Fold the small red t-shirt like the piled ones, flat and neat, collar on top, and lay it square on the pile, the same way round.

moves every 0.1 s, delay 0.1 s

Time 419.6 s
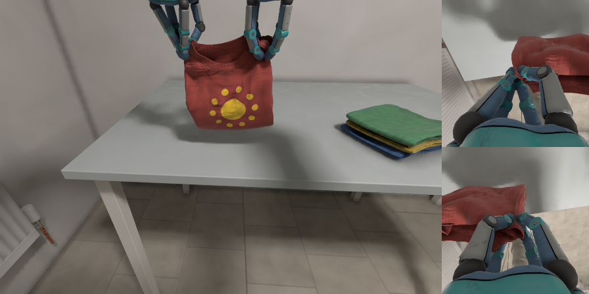C533 R520512348504598517553513416005t500490623i508500624m500509625r489500624e569442292 L482512356504598517585488552002t500513622i506500628m500498626r494500628e432446294 E500532

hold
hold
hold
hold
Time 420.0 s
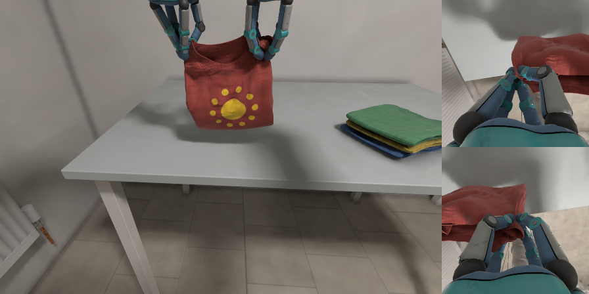C533 R520512348504598517553513416005t500490623i508500624m500509625r489500624e569442292 L482512356504598517585488552002t500513622i506500628m500498626r494500628e432446294 E500532

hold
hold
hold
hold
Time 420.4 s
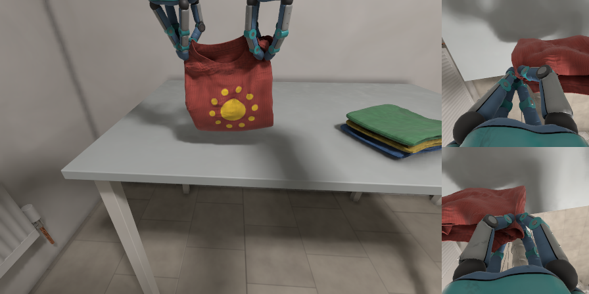C533 R520512348504598517553513416005t500490623i508500624m500509625r489500624e569442292 L482512356504598517585488552002t500513622i506500628m500498626r494500628e432446294 E500532

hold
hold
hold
Re503505502
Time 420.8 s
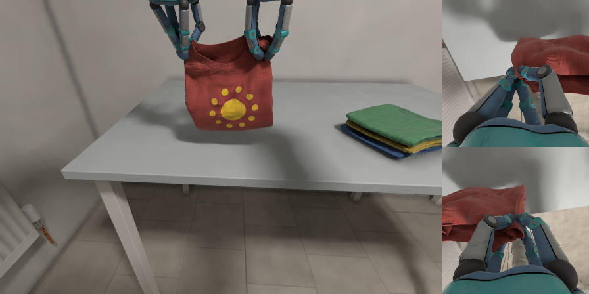C533 R520512348504598517553513416005t500490623i508500624m500509625r489500624e569442292 L482512356504598517585488552002t500513622i506500628m500498626r494500628e432446294 E500532

R500499498e506509503
R496497493498502501500e503508503 L496496495498501500500
R486492483495504502500 L486491488495504501500
R477487475493506502500 L478487482493506502500
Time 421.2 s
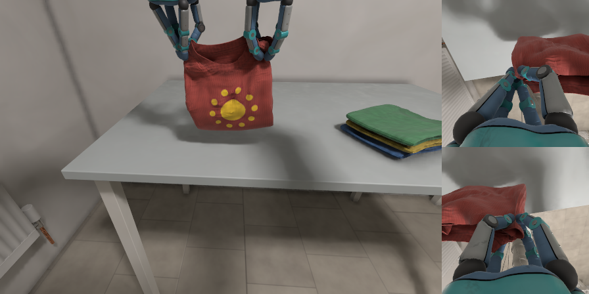C533 R519512347504599516552512416005t500490623i508500624m500509625r489500624e571444293 L481512355504599516585488551002t500513622i506500628m500498626r494500628e431445293 E500532

R473486471492507502500 L476487479492507503500
R474488470492507502500 L477488479492507503500
R475489470492506503500 L478489479492506503500
R474491469492506503500 L477490478492506503500
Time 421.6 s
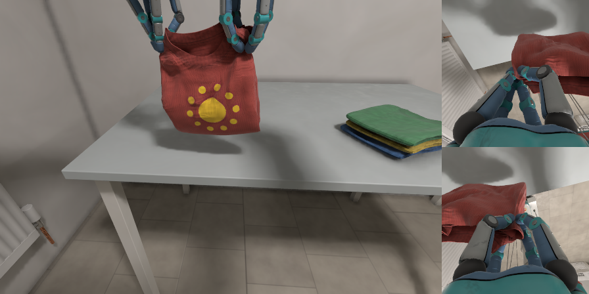C533 R509507336502600505544504410005t500490623i508500624m500509625r489500624e566442292 L471507347501600505590497543002t500513622i506500628m500498626r494500628e423441292 E500532

R473493468492506503500 L477492476493506503500
R474495468493506503500 L477494475493506503500
R474497468493506503500 L477496475493506503500
R474498468493506504500 L477497475493506503500
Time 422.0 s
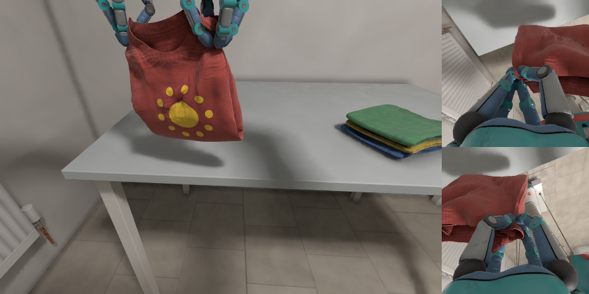C533 R497504322497600494536495407005t500490623i508500624m500509625r489500624e561441291 L461504337497600494594505535001t500513622i506500628m500498626r494500628e414438289 E500532

R474498467493506504500 L477498474493505503500e483492491
R474497466494506504500 L477498473493505504500
R474498465494506504500 L477497472493506504500
R473499465493506504500 L476498472493506504500
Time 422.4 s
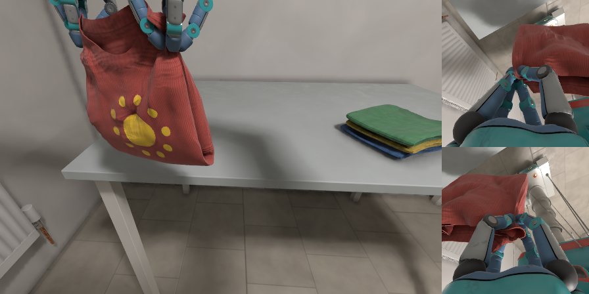C533 R485504308491598485528488405005t500490623i508500624m500509625r489500624e556441291 L451504326491598485596513526001t500513622i506500628m500498626r494500628e406435285 E500532

R473499465493506504500 L477498471494505504500
R473499464494505504500 L477498470494505504500
R473498463495505504500 L477497469494505504500
R473499462495506504500 L477498469494505504500
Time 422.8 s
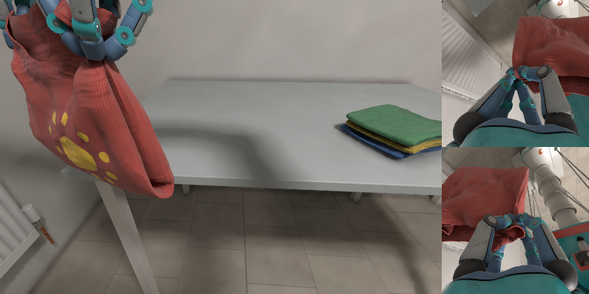C533 R474504293484596477521480404005t500490623i508500624m500509625r489500624e551441290 L441504314484596477597520516001t500513622i506500628m500498626r494500628e397433280 E500532

R473499462494506504500 L477498468495505504500
R473499462494505504500 L477498467495506504500e483495484
R473499462495505504500 L477498467495505504500e483495483
R478499468496504504500 L481499473496504503500e486498486
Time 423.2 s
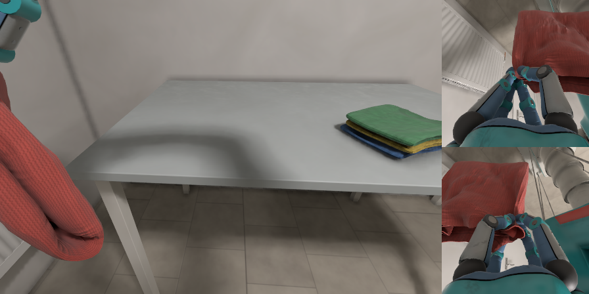C533 R461504277477593470514473405005t500490623i508500624m500509625r489500624e544441288 L430503300476593471596527507001t500513622i506500628m500498626r494500628e389431273 E500532

R489499483e492496495 L490499485
R498499496e498496498 L498499496499501501500
Re500499500
hold
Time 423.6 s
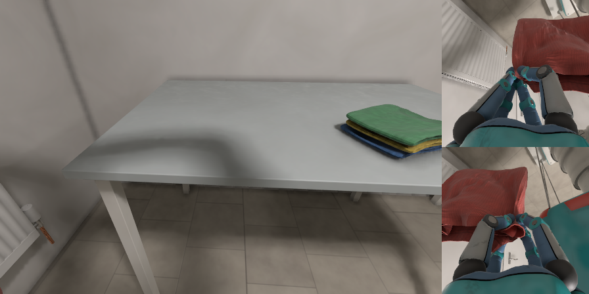C533 R455503268473591468512470405005t500490623i508500624m500508625r489500624e540440286 L425503293472591469595530502001t500513622i506500628m500498626r494500628e385430270 E500532

hold
hold
R500498500
R499498500
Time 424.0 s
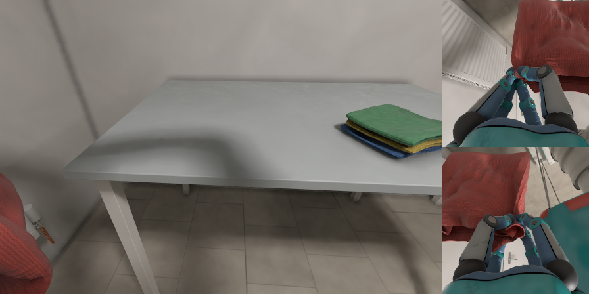C533 R455503269473591468512470405005t500490623i508500624m500509625r489500624e540440286 L425503293472591468595530502001t500513622i506500628m500498626r494500628e385430270 E500532

R499498499
L500498499
hold
hold
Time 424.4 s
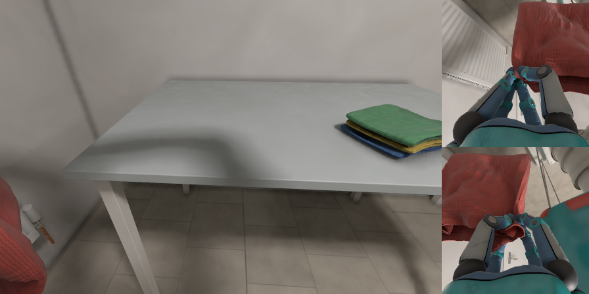C533 R455503269473591468512470405005t500490623i507500624m500509625r489500624e540440286 L425503293472591468595530502001t500513622i506500628m500498626r494500628e385430270 E500532

hold
B500500498
B500500492
B500500483
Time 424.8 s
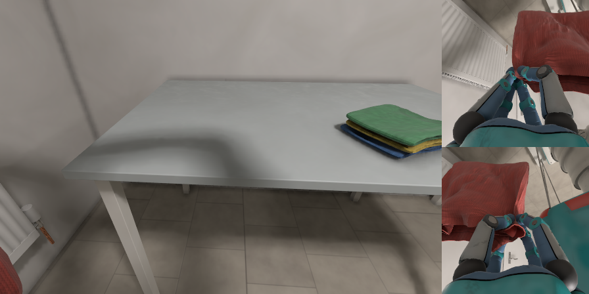C533 R455503269472591468512470405005t500491623i507500624m500509625r489500624e540440286 L425503293472591468595530502001t500513622i506500628m500498626r494500628e385430270 E500532

B500500473
L501499499 B500499466
Ri463500464 L501499500 B500498459
R501499501500501500500 B500496453
